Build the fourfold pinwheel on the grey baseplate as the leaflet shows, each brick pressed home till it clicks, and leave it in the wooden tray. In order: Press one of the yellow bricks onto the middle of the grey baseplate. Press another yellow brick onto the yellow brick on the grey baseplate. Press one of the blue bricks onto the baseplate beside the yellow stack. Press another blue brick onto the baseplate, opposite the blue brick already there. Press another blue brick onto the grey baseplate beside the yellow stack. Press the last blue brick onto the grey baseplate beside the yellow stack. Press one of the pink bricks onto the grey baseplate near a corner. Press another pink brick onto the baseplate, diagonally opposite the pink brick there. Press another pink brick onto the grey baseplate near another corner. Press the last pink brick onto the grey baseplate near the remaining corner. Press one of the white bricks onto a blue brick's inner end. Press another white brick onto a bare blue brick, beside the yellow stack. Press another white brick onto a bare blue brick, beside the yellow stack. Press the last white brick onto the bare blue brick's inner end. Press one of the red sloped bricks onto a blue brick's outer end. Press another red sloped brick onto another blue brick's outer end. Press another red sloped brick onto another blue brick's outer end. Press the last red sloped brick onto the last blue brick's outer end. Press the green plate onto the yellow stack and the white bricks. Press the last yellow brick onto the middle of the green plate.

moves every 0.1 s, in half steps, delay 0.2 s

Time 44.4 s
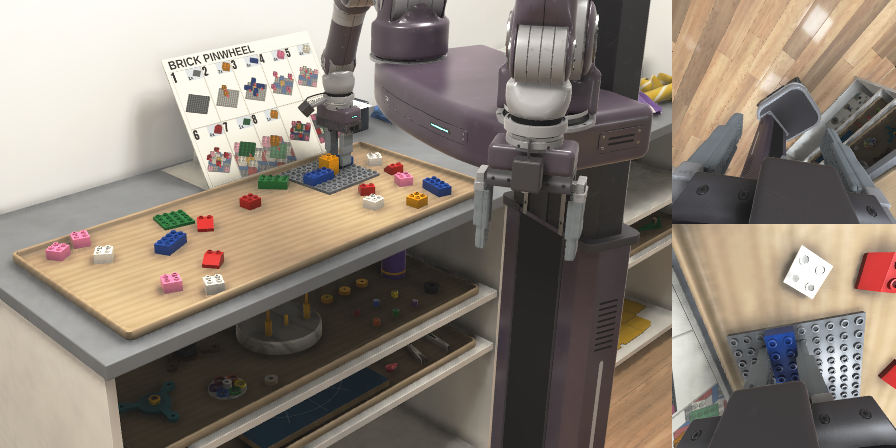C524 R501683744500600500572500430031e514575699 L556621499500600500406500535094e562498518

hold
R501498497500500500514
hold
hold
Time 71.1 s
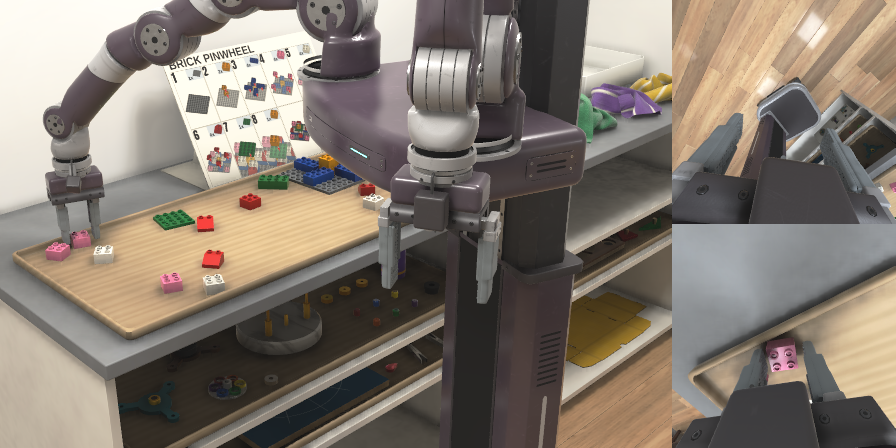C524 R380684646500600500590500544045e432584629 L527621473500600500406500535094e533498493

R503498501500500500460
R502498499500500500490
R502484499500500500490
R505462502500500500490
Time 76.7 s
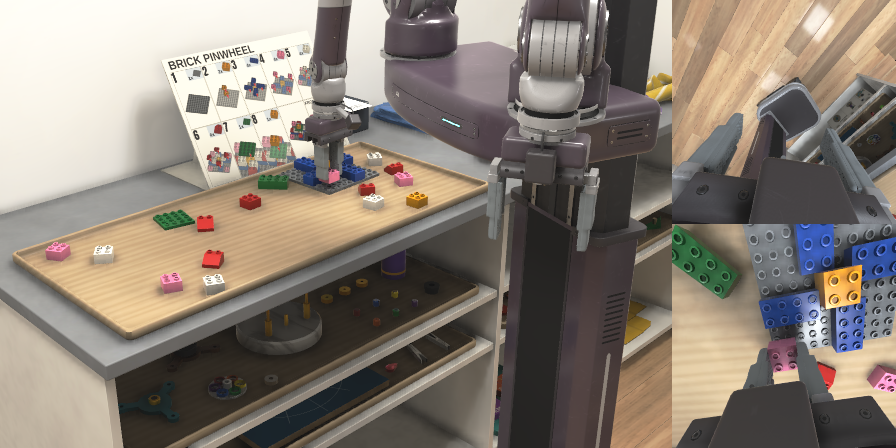C524 R496678710500600500570500572031e508555689 L561621504500600500406500535094e567498524

R501516497
R501514497
R501508497
R501502497
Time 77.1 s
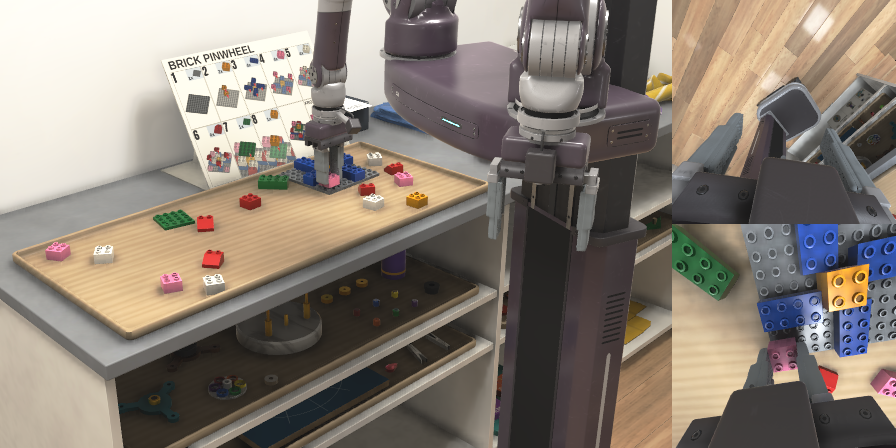C524 R496681710500600500570500572031e508558689 L561621504500600500406500535094e567498524

R502500499
R503500501
R500500500500502500500
R497502499
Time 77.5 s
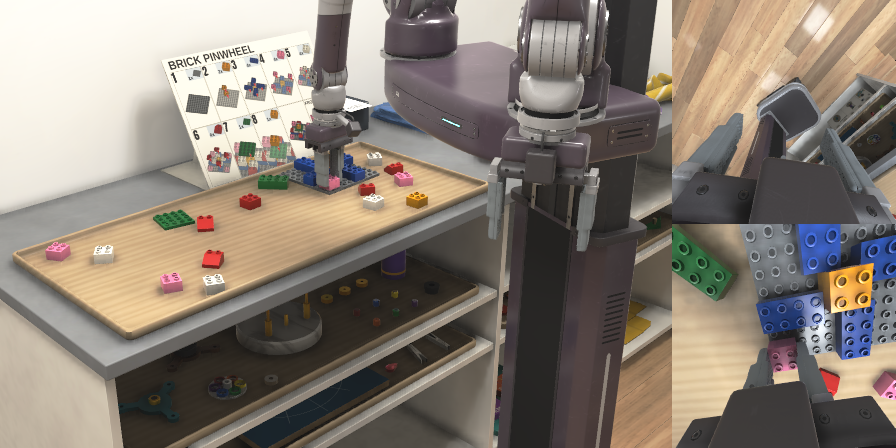C524 R496682710500600500570500572031e508559690 L561621504500600500406500535094e567498524

R497510499
R499516498
R499508498
R500500500
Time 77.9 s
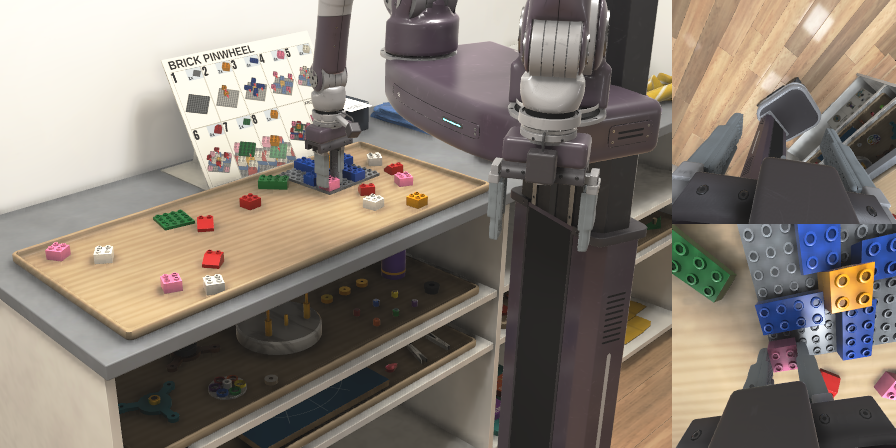C524 R496683710500600500570500571031e507560690 L561621504500600500406500535094e567498524

hold
hold
hold
R499498498500500500514
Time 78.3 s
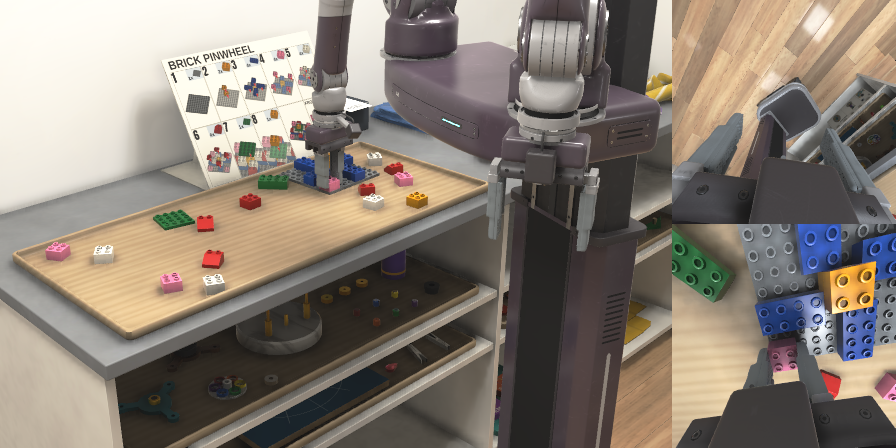C524 R496683710500600500570500571031e508560690 L561621504500600500406500535094e567498524

hold
hold
hold
R502494499
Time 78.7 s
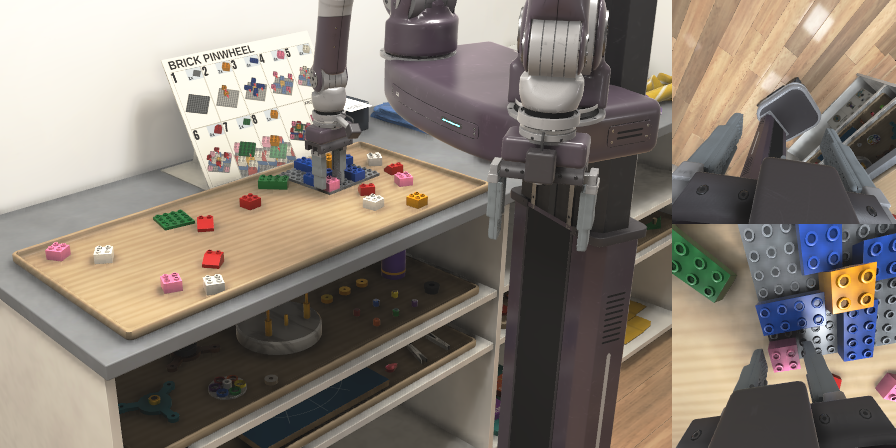C524 R496683710500600500570500571045e508560690 L561621504500600500406500535094e567498524

R502472499
R496450493
R473456455
R448476414500502500500
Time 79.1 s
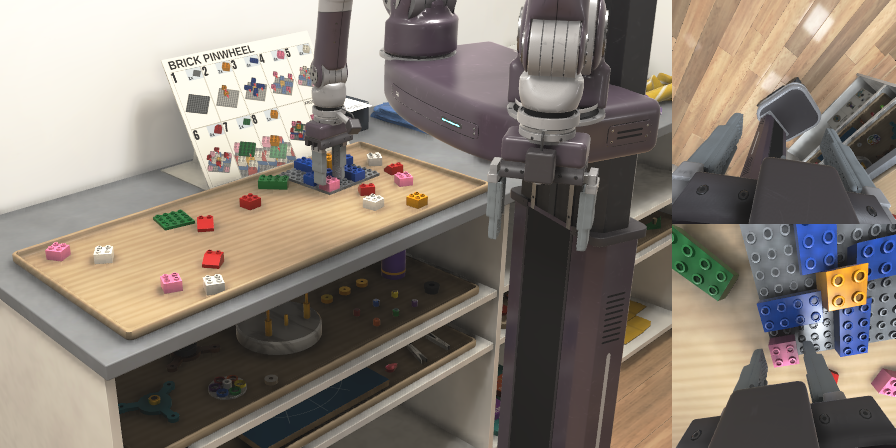C524 R496679710500600500570500571045e508558689 L561621504500600500406500535094e567498524

R434492392500506500500
R430498385500510500500
R430500385498512501500
R430498385498514501500e446496418
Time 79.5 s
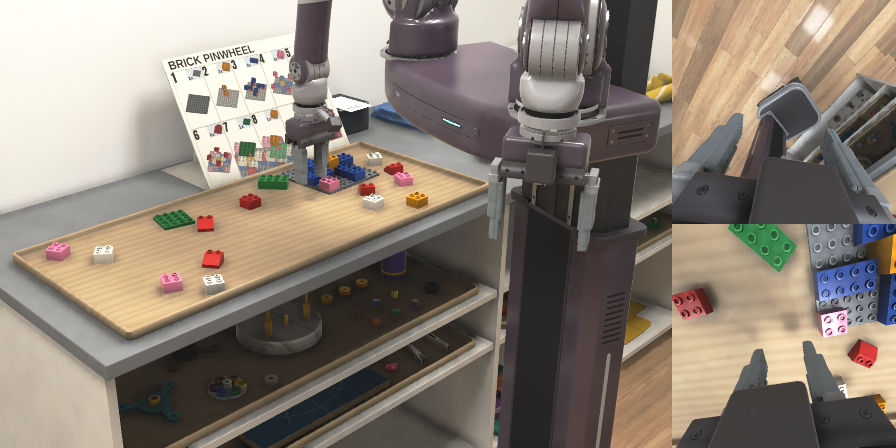C524 R485674692500600501572499569045e500550680 L561621504500600500406500535094e567498524

R432500384498514501500e451500415
R432498384496514502500e454502416
R433500382496516502500e456502417
R432500384496516502500e464508415 Le500502500
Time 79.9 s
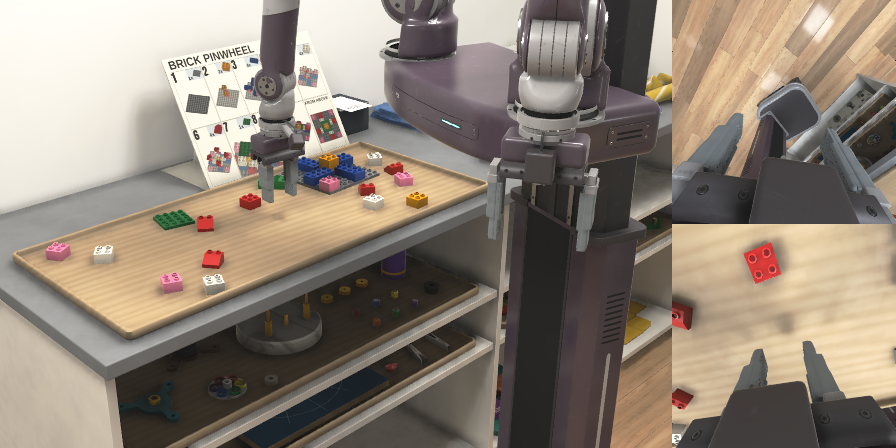C524 R471674668500600502579499561045e488549663 L561621504500600500406500535094e567498525

R432500384496514502500e472510415 Le499500498
R432498384496514502500
R432498384496516502500
R432498384496516500500
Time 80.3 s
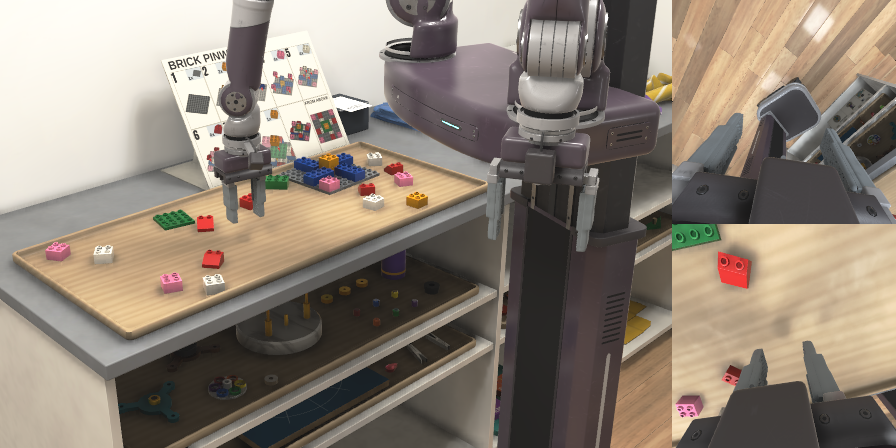C524 R456674644500600501585499552045e479551644 L561621504500600500406500535094e567498525

R432500384496514500500
R433500386496512502500
R436502391498510501500
R441506400498508501500
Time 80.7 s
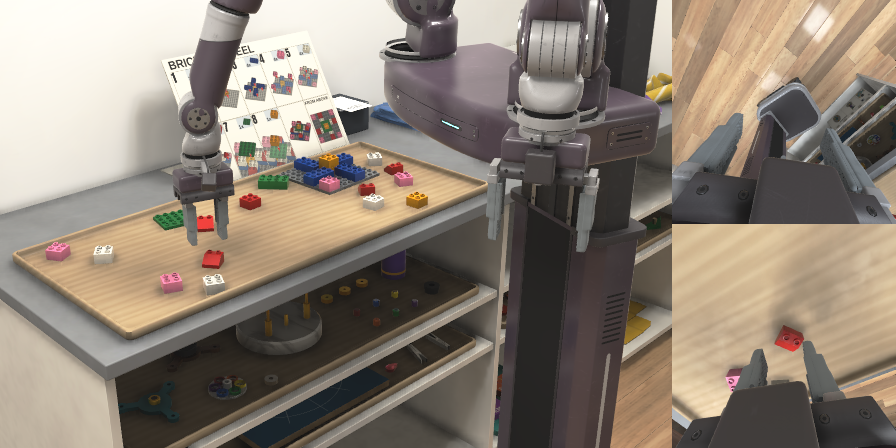C524 R442674620501600501591499542045e474555627 L561621504500600500406500535094e567498525

R459512425
R475516454496502502500
R488510479
hold
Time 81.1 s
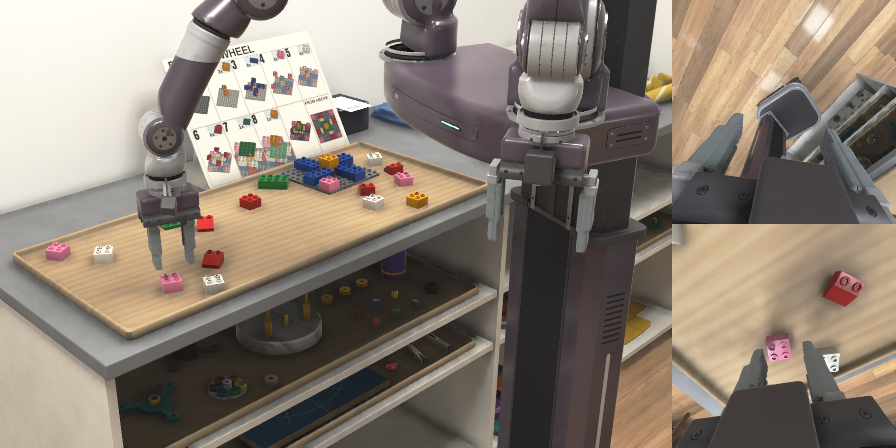C524 R431676601501600501593499538045e470563615 L561621504500600500406500535094e567498525

hold
hold
R501514502
R502530504500502500500
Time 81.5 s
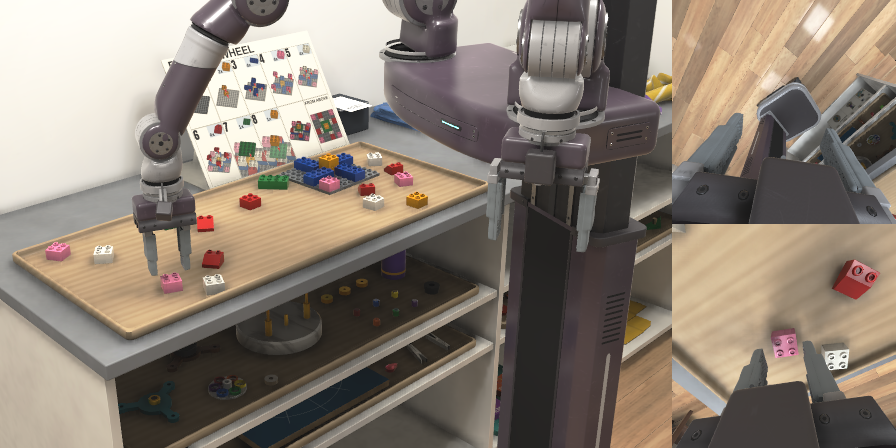C524 R430677600500600500593500537045e470565614 L561621504500600500406500535094e567498525

R504532503
R504522503499502503500
R501510502
R501502502
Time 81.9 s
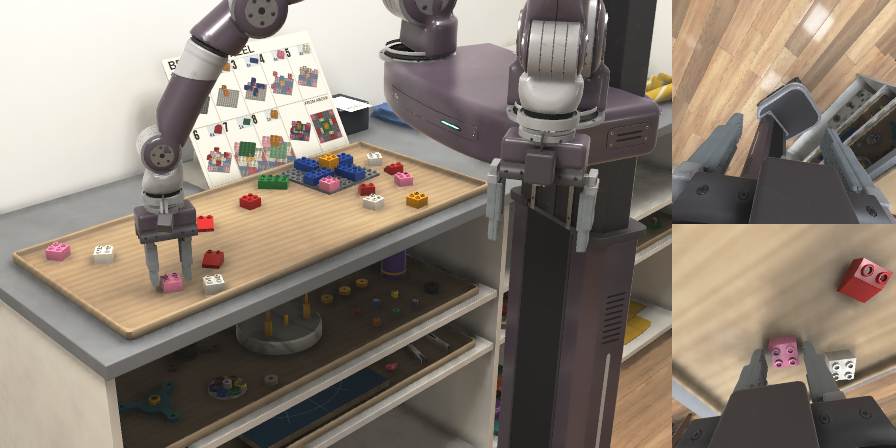C524 R430683600500600500593500536045e469570614 L561621504500600500406500535094e567498525

R501498502500500500500
hold
hold
hold
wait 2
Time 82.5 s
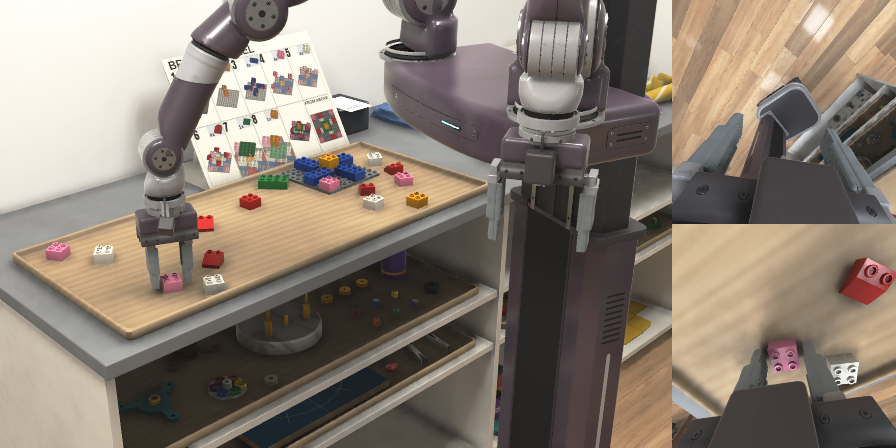C524 R430684600500600500593500536045e469571614 L561621504500600500406500535094e567498525

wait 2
R501498502500500500460
R501498502500500500460
R503498501500500500469
hold
R501486502
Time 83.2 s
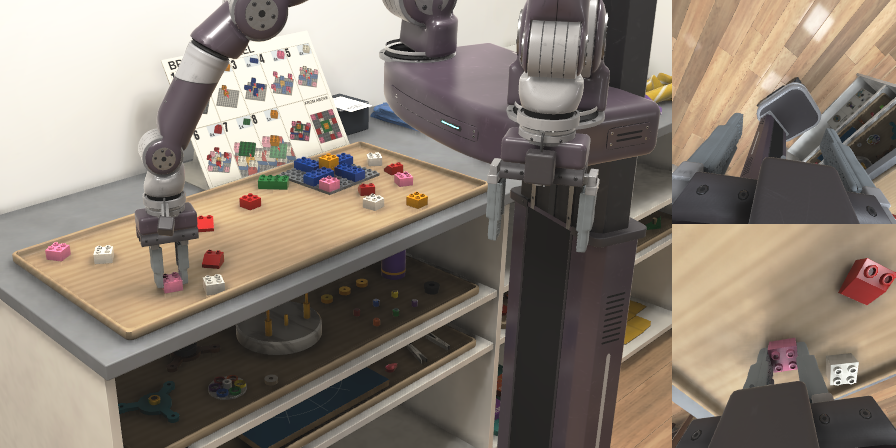C524 R430684600500600500593500536031e469571614 L561621504500600500406500535094e567498525

R502462504
R510442522
R523432551499498498500
R535444581501496497500
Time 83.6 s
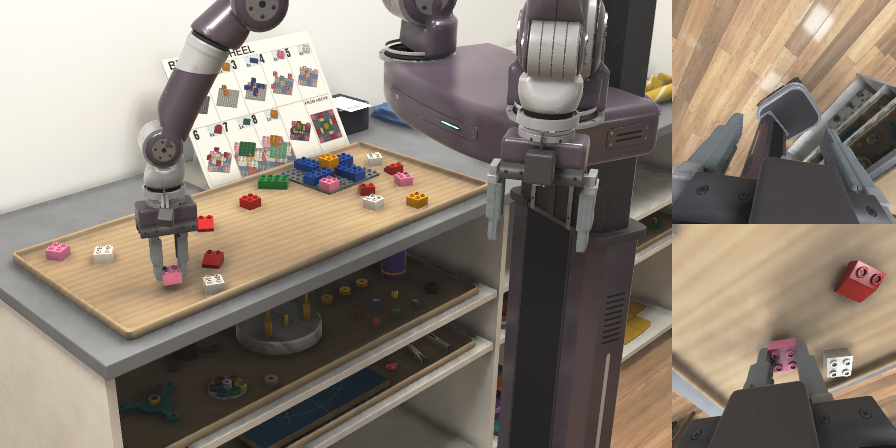C524 R430679601499600500593501536031e470567615 L561621504500600500406500535094e567498525

R543470604502494499500
R549492614502492499500
R550500616502492499500e518482570
R552500615504490498500e519486572
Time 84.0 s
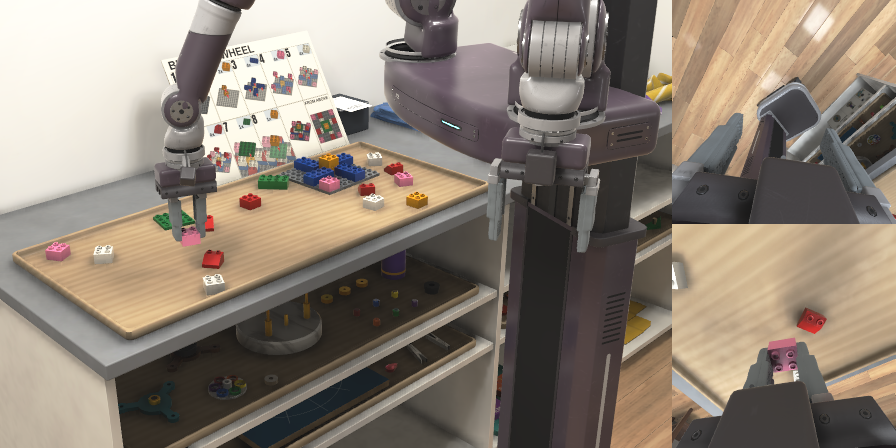C524 R438669619499600499592501539031e473553624 L561621504500600500406500535094e567498525

R552500615504490498500e520488574
R553500617502490499500
R553500617502490499500
R553500617504488498500
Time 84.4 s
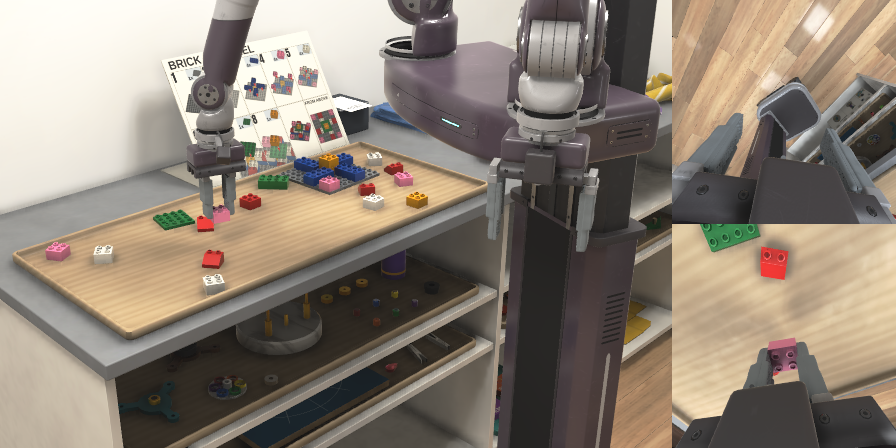C524 R448670643499600499589501546031e477549640 L561621504500600500406500535094e567497524

R552500615504488498500
R552500615502490499500
R553498617502490499500
R553498617504490498500
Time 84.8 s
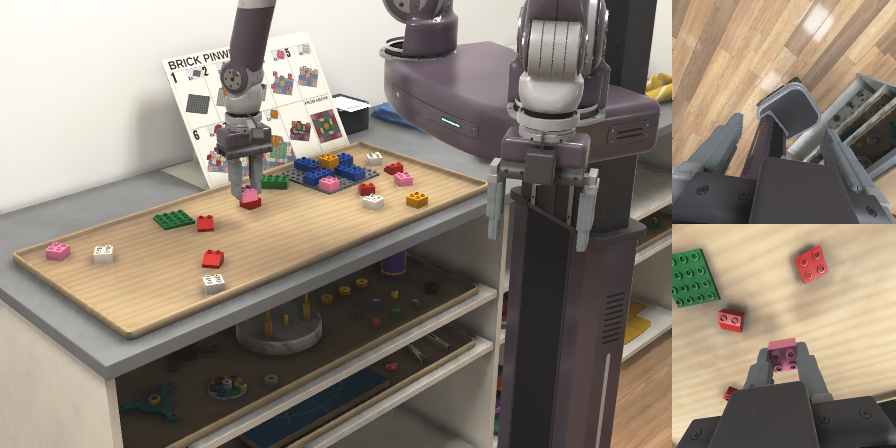C524 R458670668499600499585501553031e482548657 L561621504500600500406500535094e567497524

R552500615504490498500
R552500615504490498500
R552500615504488498500
R551498613502488499500
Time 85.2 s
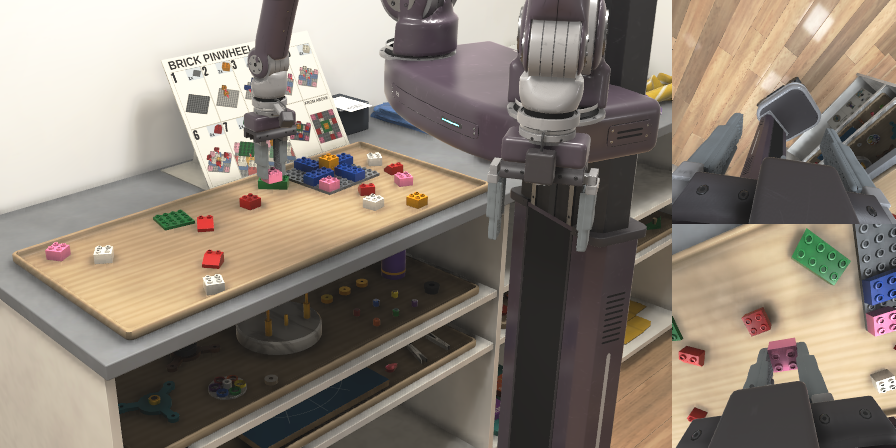C524 R469670693499600499580501559031e490549673 L561621504500600500406500535094e567497524

R551498613502490499500
R552500615504490498500
R552500615504490498500
R551500613502490499500
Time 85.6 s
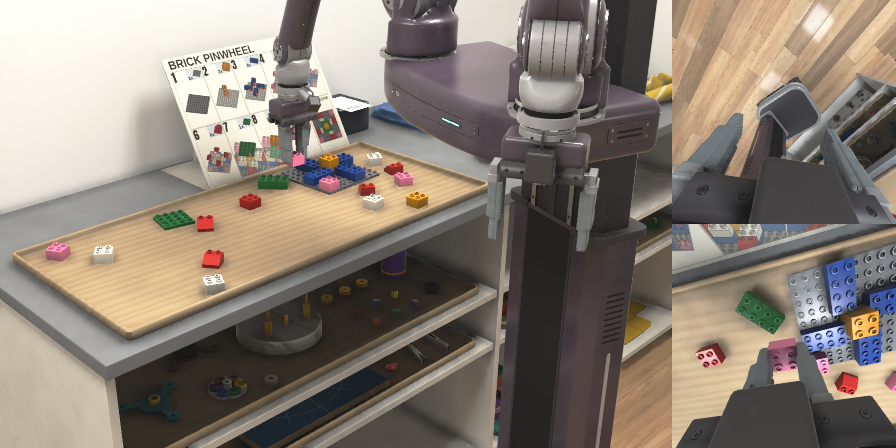C524 R479670717499600499575501566031e499552687 L561621504500600500406500535094e567497524

R551500613502492499500
R551508609502494499500
R545520599502494499500
R535532577
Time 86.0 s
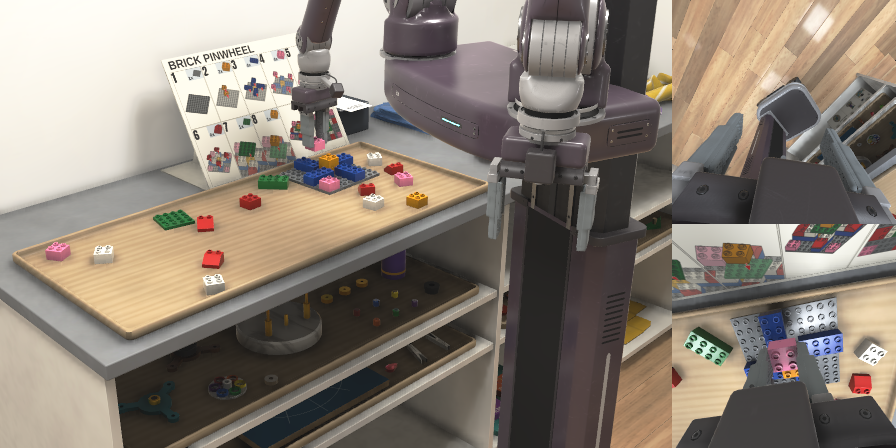C524 R489670742500600499571501571031e507560699 L561621504500600500406500535094e567497524

R520538541
R508530514504500500500
hold
hold
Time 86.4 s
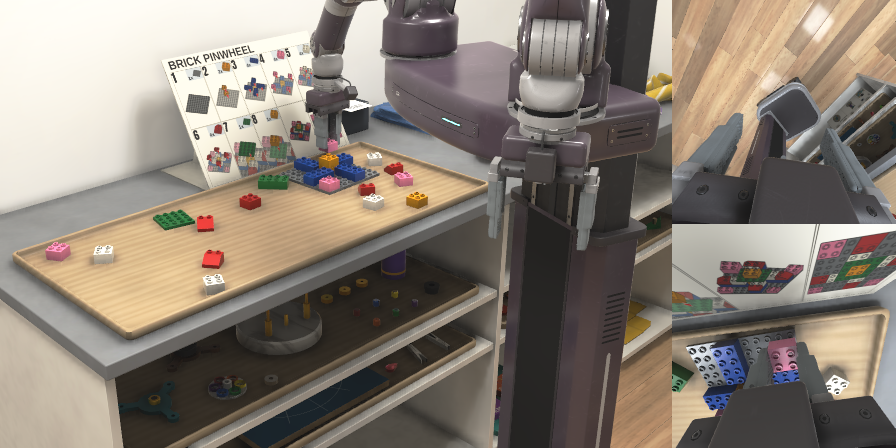C524 R495677756500600499569501572031e512574706 L561621504500600500406500535094e567497524

hold
R500500500
hold
hold
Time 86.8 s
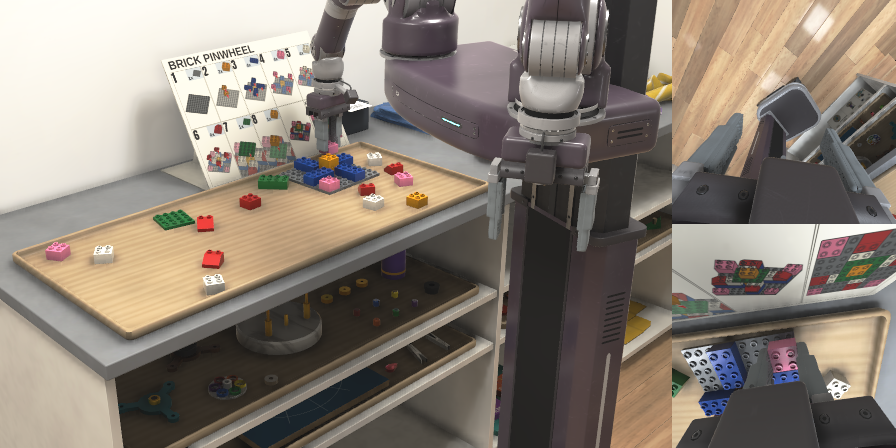C524 R495678756500600500569500572031e513575706 L561621504500600500406500535094e567497524

hold
hold
R500496496
hold
hold
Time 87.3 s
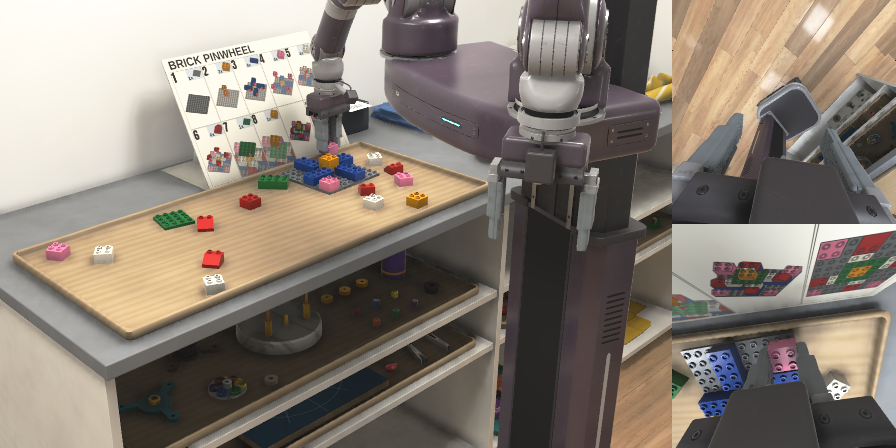C524 R495678756500600500569500572031e513576706 L561621504500600500406500535094e567497524

hold
R501504497
R501512497
R501516497
R499514498
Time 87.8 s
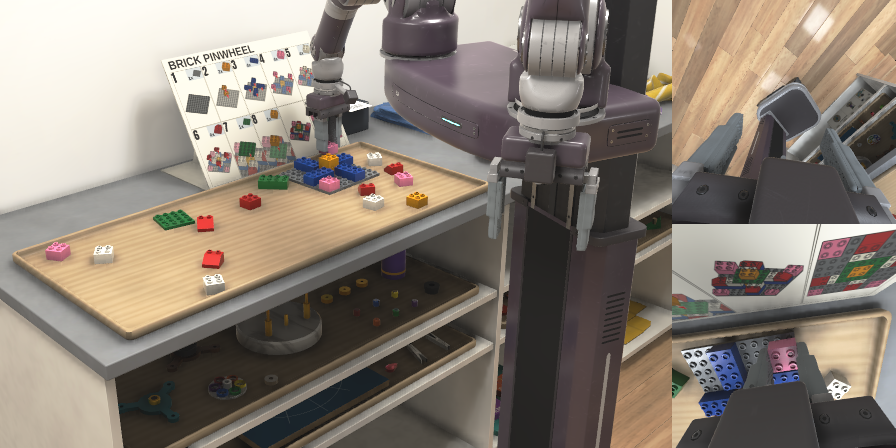C524 R495678755500600500569500572031e512576706 L561621504500600500406500535094e567497524

R501508497
hold
hold
R503500501
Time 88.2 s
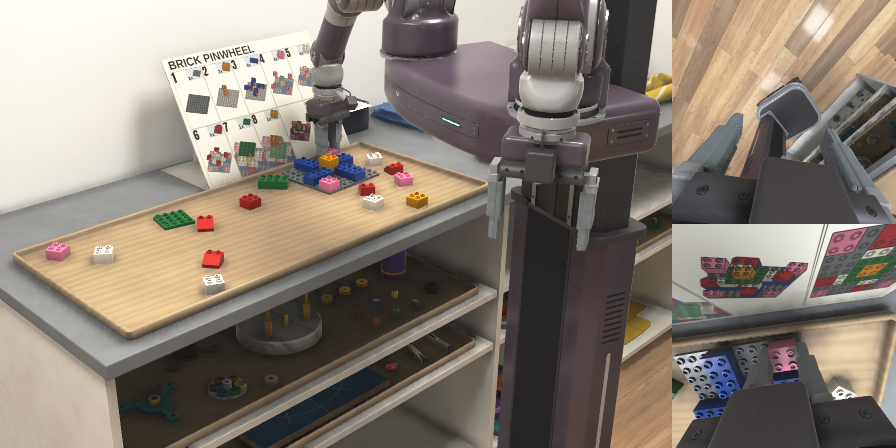C524 R495682755500600500569500572031e512579706 L561621504500600500406500535094e567497524

R500500500
R497502499
R497510499500500500500
R499516498
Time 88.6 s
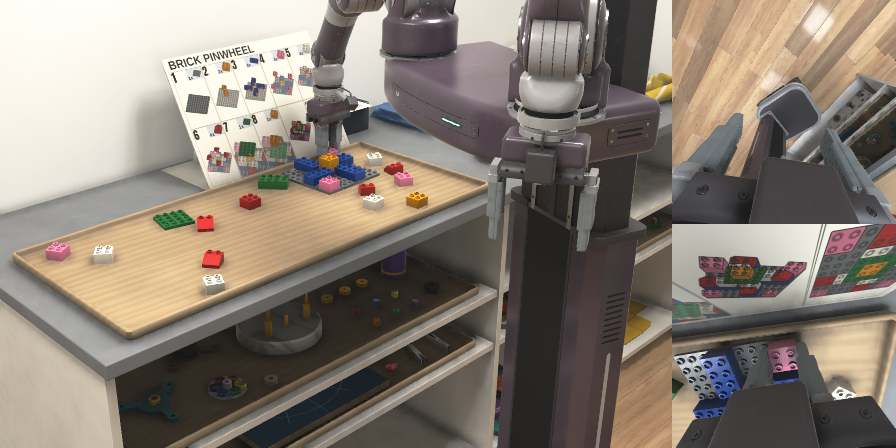C524 R495682755500600500570500572031e513579706 L561621504500600500406500535094e567497524

R501510497
R501502497
R501500497
hold
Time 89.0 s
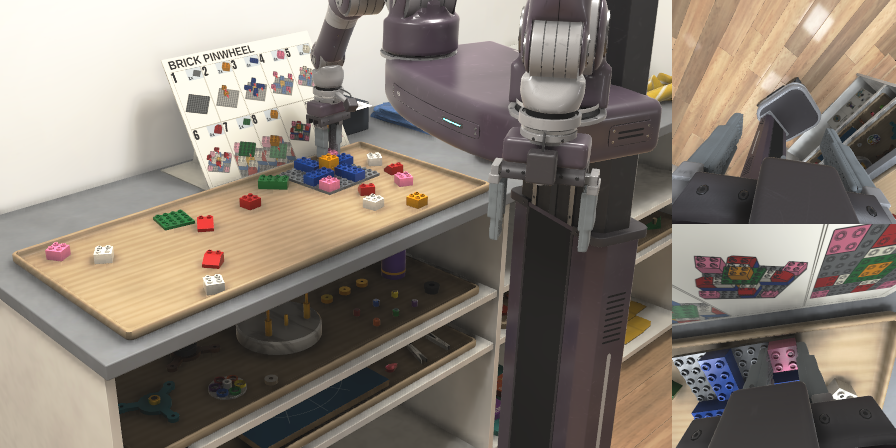C524 R495682755500600500570500572031e513581706 L561621504500600500406500535094e567497524

hold
R499500498500500500514
hold
hold
